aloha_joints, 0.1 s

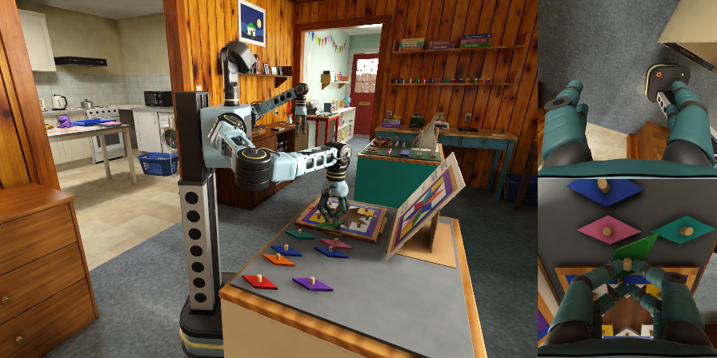R joints 60 67 -64 111 79 -92 -114, 437 -298 80, 0 0 -100, -91 41 0, 7, tips 19 -11 130, 19 12 130, -19 6 128, -19 -6 128. L joints -37 86 63 110 97 -115 109, 355 450 260, 0 0 -100, 0 -100 0, 112, tips 19 66 131, 19 -66 131, -19 -66 131, -19 66 131. Torso joints 642. Base. Camera 274 -1193 504, -6 95 -31, 100 6 0
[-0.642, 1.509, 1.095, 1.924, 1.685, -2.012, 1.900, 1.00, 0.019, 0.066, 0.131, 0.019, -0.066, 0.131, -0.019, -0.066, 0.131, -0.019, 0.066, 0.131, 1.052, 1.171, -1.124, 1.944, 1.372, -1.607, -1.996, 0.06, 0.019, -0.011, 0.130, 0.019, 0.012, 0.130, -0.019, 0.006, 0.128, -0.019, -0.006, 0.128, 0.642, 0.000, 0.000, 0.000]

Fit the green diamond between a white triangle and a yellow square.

[-0.642, 1.508, 1.095, 1.923, 1.685, -2.012, 1.899, 1.00, 0.019, 0.066, 0.131, 0.019, -0.066, 0.131, -0.019, -0.066, 0.131, -0.019, 0.066, 0.131, 1.086, 1.002, -1.147, 1.912, 1.337, -1.659, -2.067, 0.00, 0.019, -0.004, 0.128, 0.019, 0.000, 0.126, -0.019, 0.000, 0.126, -0.019, 0.000, 0.126, 0.642, 0.000, 0.000, 0.000]
